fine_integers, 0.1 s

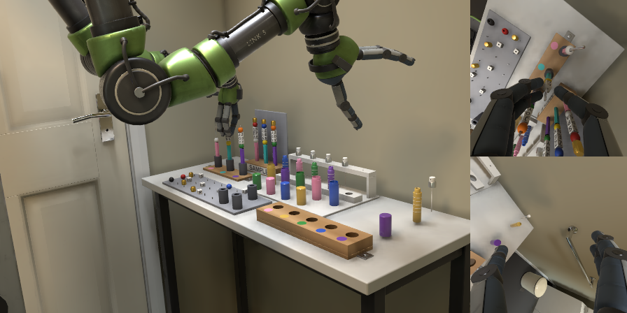R 578 -348 300, 78 -24 -58, 47 -39 79, 126, tips 0 -75 146, 12 74 147, -12 74 147. L 658 293 136, -8 4 -100, 89 46 -5, 16, tips 0 17 146, 12 -16 147, -12 -16 147. Base. Camera -174 -952 416, 55 80 -24, 81 -58 -7
57837,-34833,29972,20129,11491,8279,12610,0,-7485,14559,1152,7368,14672,-1151,7368,14672,65750,29286,13573,-15936,-26014,64,1626,0,1723,14553,1152,-1633,14673,-1152,-1593,14674,0,0,0

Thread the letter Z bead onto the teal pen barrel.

57826,-34829,29979,20128,11492,8276,12610,0,-7483,14560,1152,7360,14675,-1151,7360,14675,65522,29044,16274,-15937,-26015,64,1702,0,1752,14562,1151,-1642,14657,-1151,-1607,14698,0,14,3
